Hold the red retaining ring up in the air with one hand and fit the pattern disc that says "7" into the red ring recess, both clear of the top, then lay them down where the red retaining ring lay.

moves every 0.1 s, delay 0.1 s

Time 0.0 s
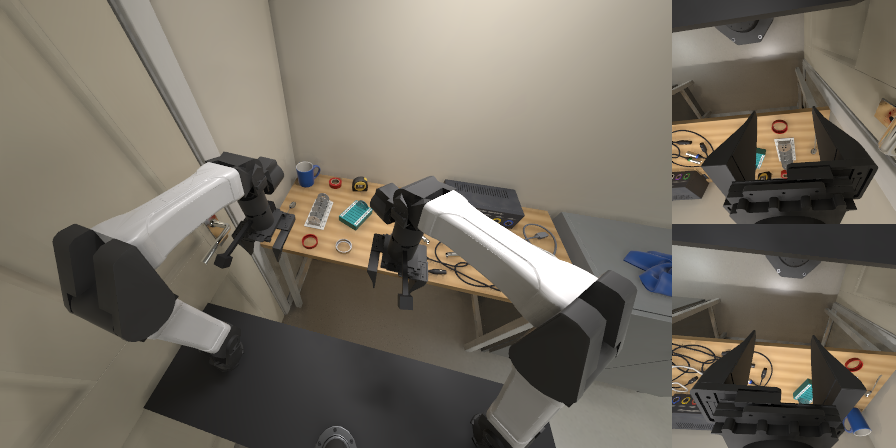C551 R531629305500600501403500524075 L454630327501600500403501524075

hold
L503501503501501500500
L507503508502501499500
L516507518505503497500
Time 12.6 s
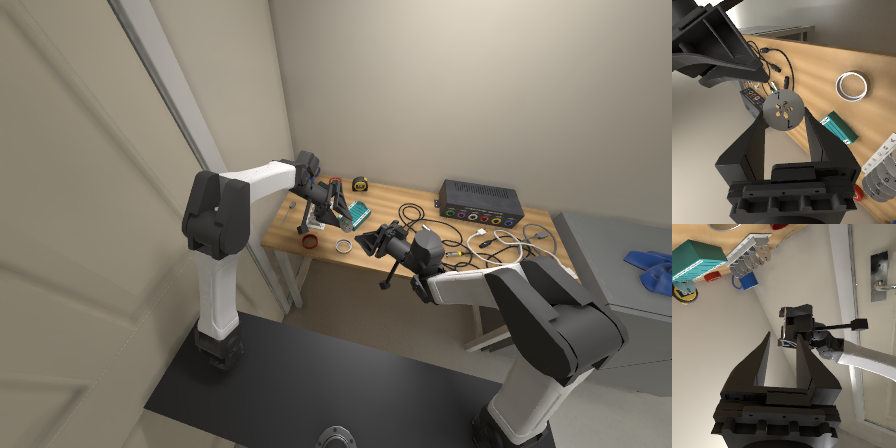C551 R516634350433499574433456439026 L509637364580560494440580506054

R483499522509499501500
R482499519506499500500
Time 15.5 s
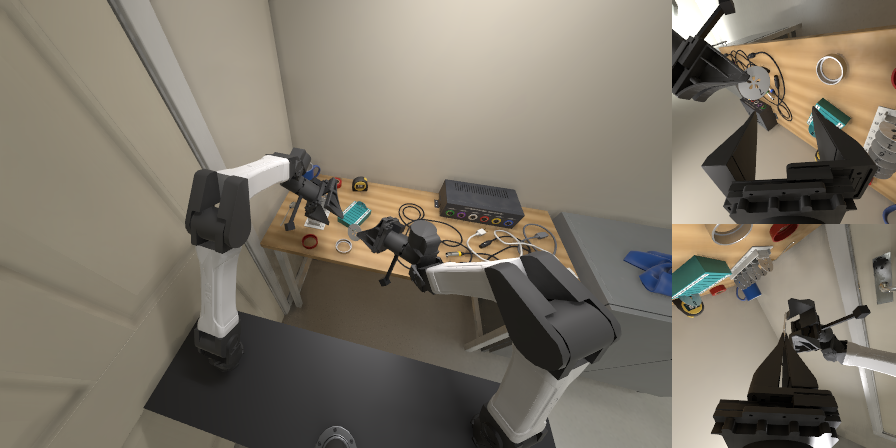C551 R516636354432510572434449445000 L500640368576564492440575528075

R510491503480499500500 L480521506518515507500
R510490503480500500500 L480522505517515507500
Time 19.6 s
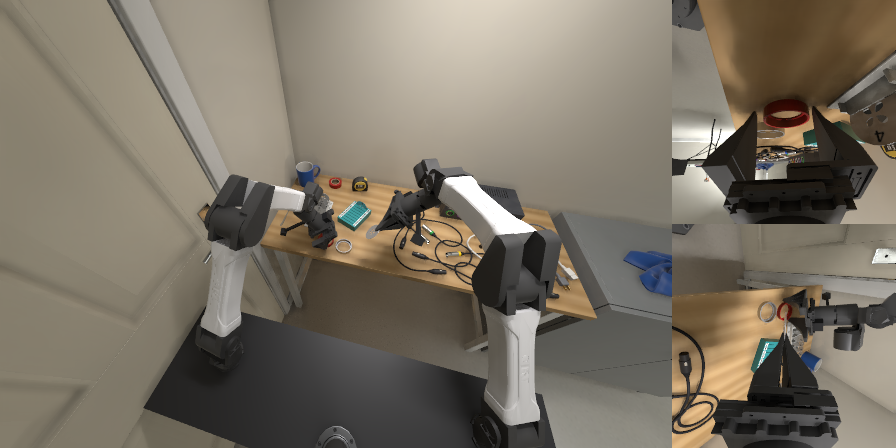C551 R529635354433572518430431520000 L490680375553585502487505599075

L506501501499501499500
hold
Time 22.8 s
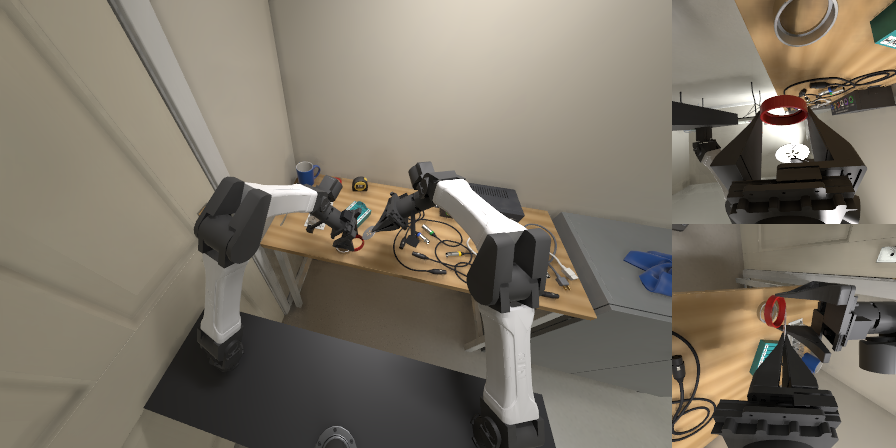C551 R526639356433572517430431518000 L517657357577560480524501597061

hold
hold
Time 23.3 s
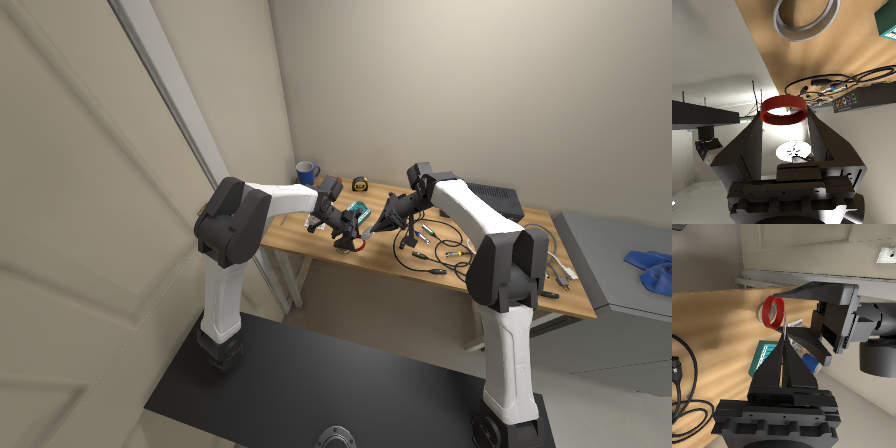C551 R525639356433572518430430518000 L518657357577560479525501597061

R486523498509501499500
R483518499510500500500
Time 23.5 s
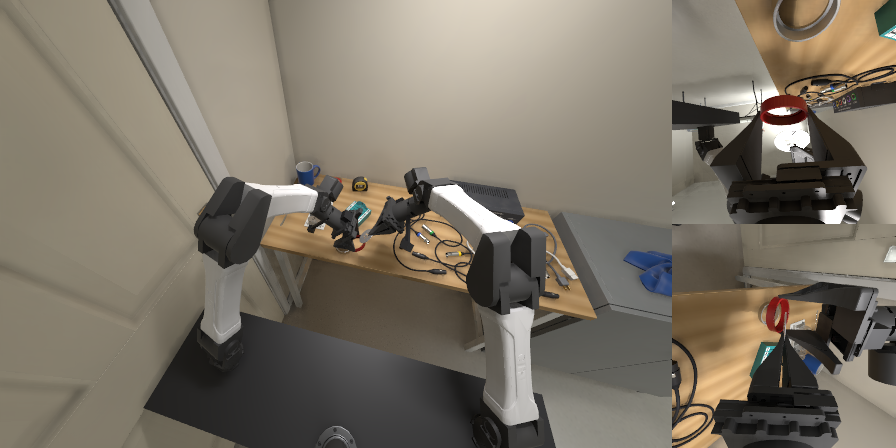C551 R524645356433572520430431517000 L518657357577560479525501597061

R483509503510500500500
R486507506
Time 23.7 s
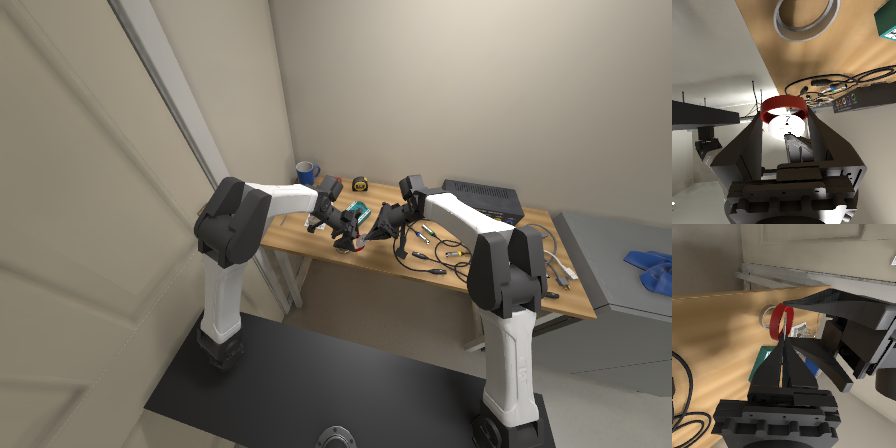C551 R521649356433571523430430513000 L518657357577560479525501597061

R491504506
R495503504
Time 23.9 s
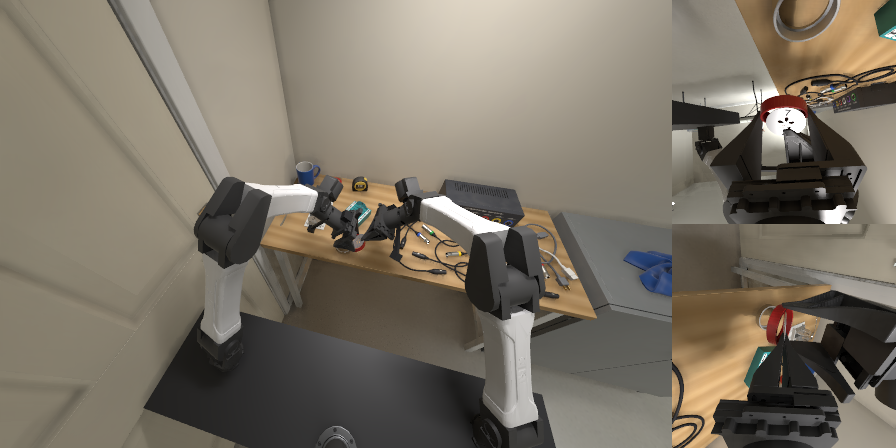C551 R518650357433570525430429511000 L518657357577560479525501597061

R497504502
L505492499
hold
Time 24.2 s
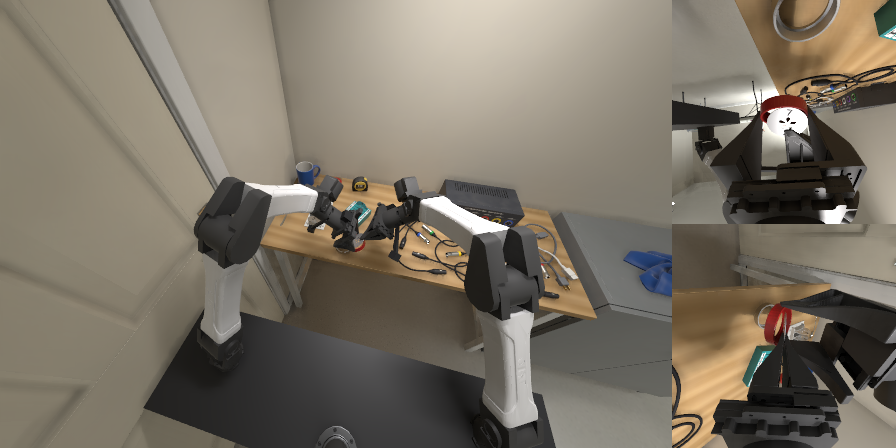C551 R518650357433570526430429510000 L518657357577560479525501597061

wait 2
R496505501500500500500
R495506500
R493509499499500500500
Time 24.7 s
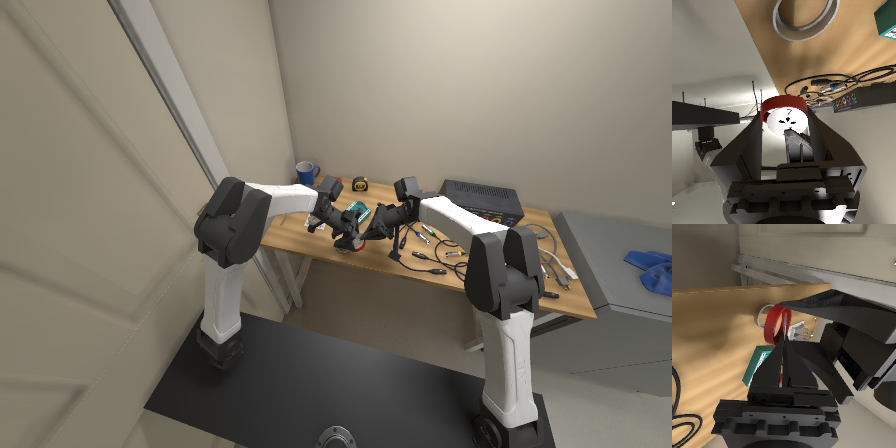C551 R518650357433570526430429510000 L518657357577560479525500597061

R491512498
R492513498
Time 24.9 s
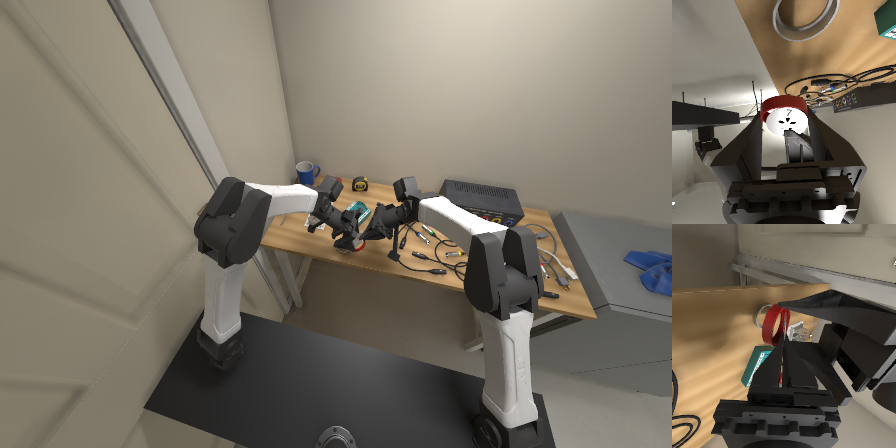C551 R517650357433569526430429510000 L518657357577560479525500597061

R494512499
R497510499499500500500
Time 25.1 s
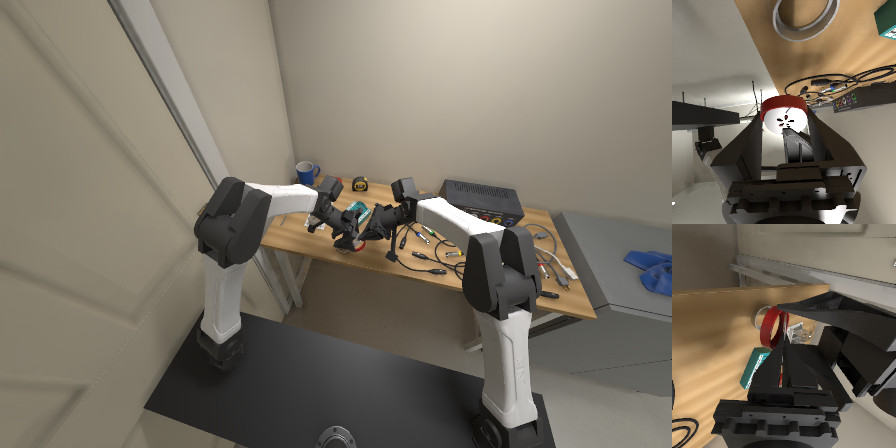C551 R516651357433569526431429510000 L518657357577560479525500597061

R498509500
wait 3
R498509500499500500510
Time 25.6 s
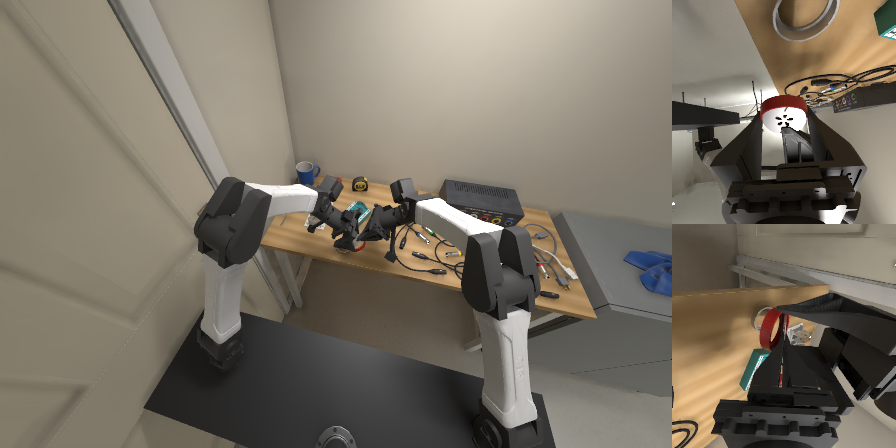C551 R515651357433569526431429510000 L518657357577560479525500597061

R498509500499500500508
hold
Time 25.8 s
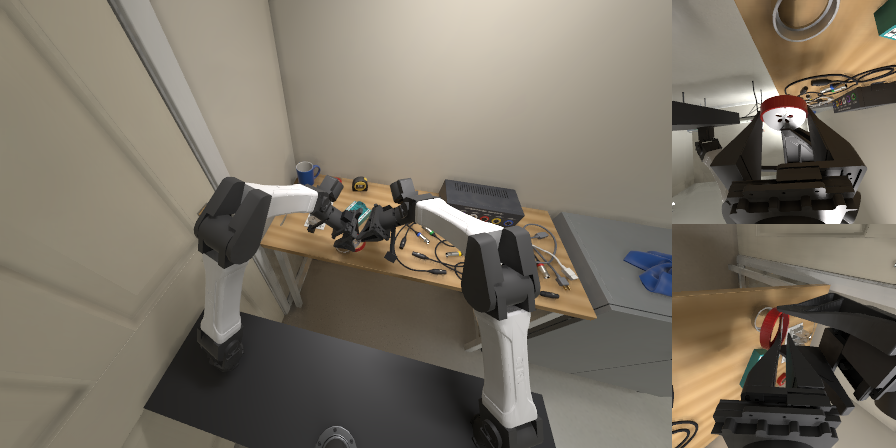C551 R515651357433569526431429510010 L518657357577560479525500597061

hold
R499507499
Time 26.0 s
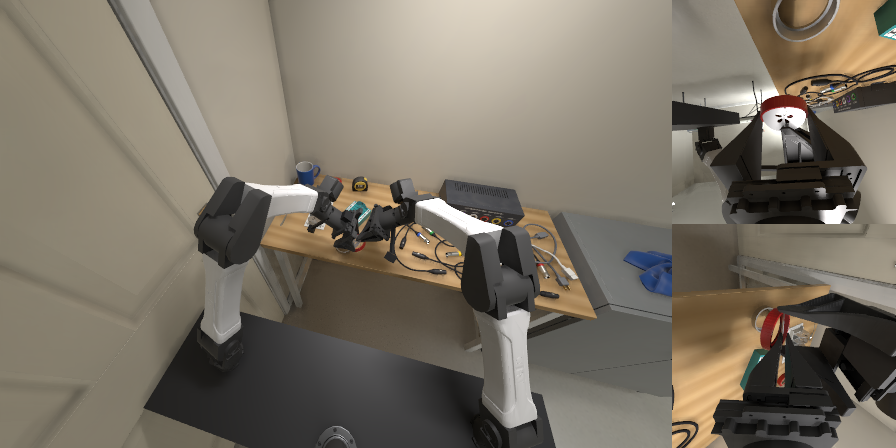C551 R515651357433569526431429510006 L518657357577560479525500597061

R500505499
R503501497
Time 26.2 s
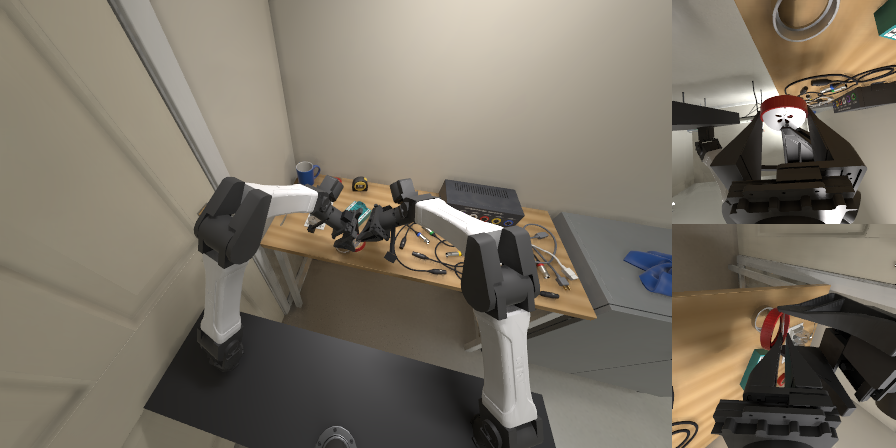C551 R516651357433569526431429510006 L518657357577560479525500597061

R506495495
R509489493
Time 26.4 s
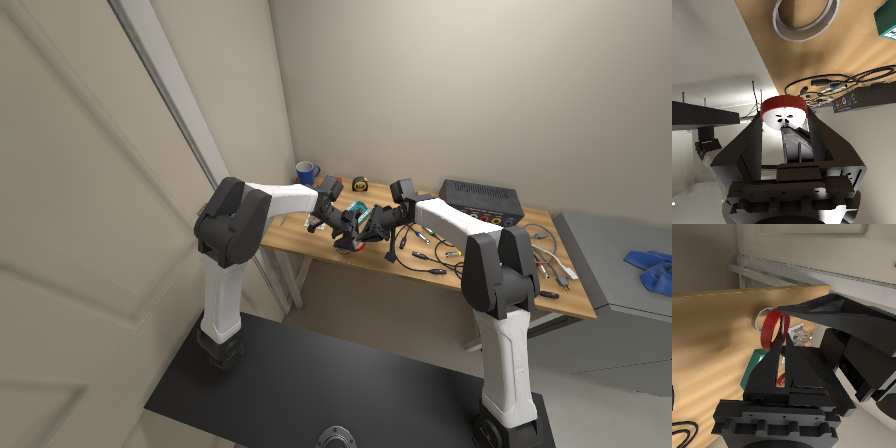C551 R516651357433569526431429510006 L518657357577560479525500597061

R512483492
R516475493
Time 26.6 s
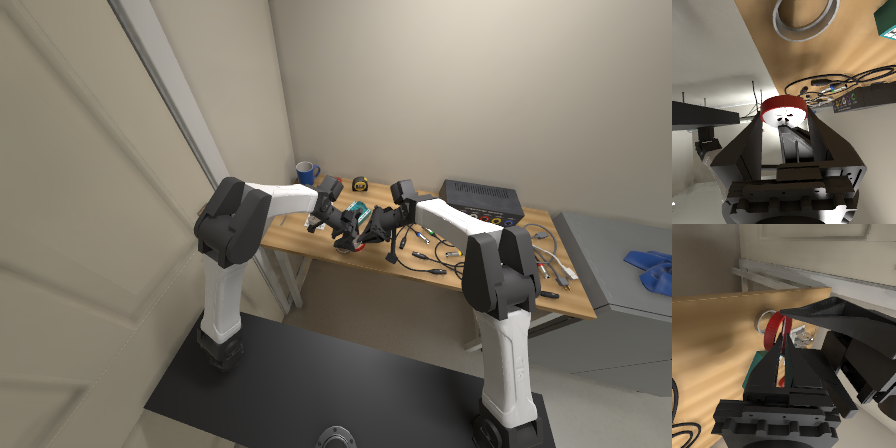C551 R517651356433570524430430511006 L518657357577560479525500597061

R519468492502500502500
R519467492
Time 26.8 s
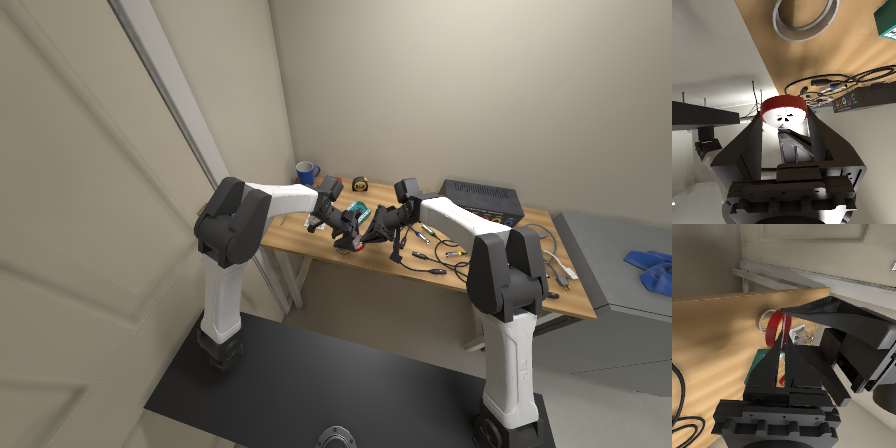C551 R520648355433570525430430512006 L518657357577560479525500597061

R517473491
R512482492
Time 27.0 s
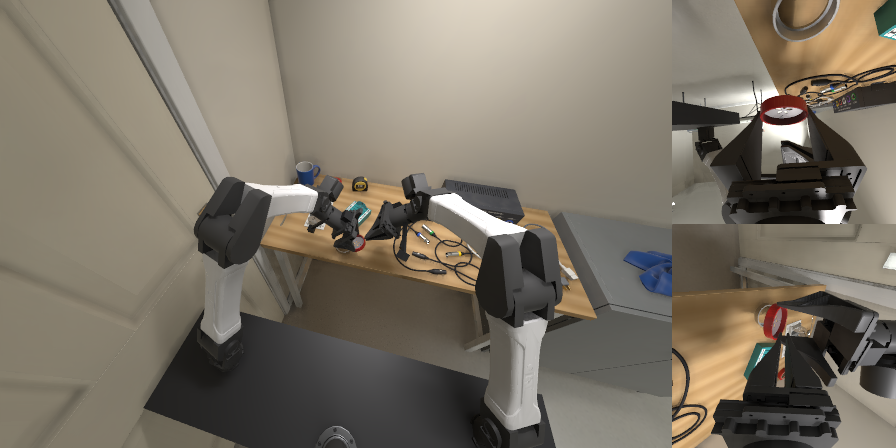C551 R523643354433569526431429511006 L518657357577560479525500597061

R508490494500499500500
hold
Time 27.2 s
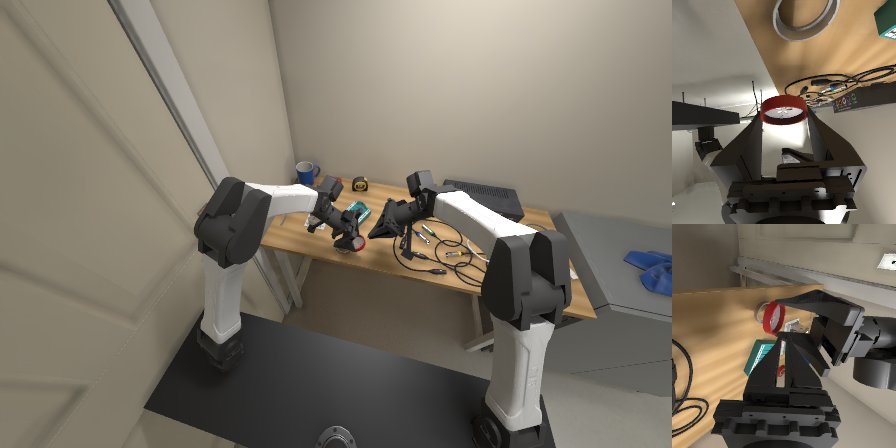C551 R525641353433569526431429510006 L518657357577560479525500597061

hold
hold
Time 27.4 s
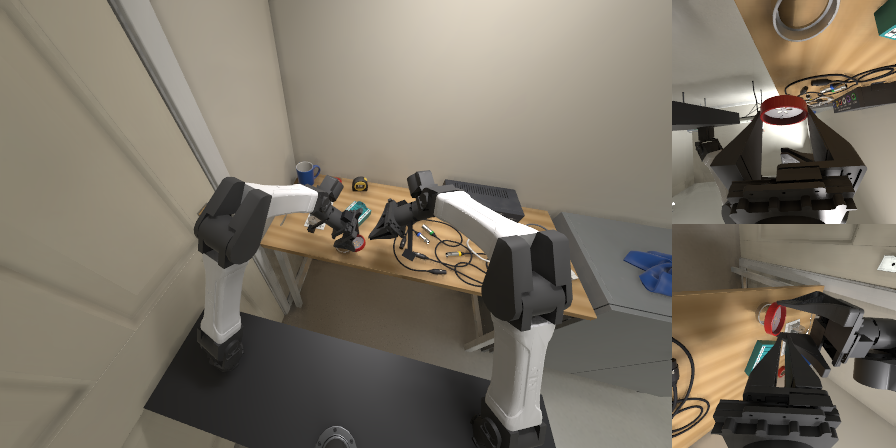C551 R525641353433570525430429510006 L518657357577560479525500597061

R504494497 L499495503502500499500
R507493495 L492498507501497501500
R511493492 L480503513501493506500
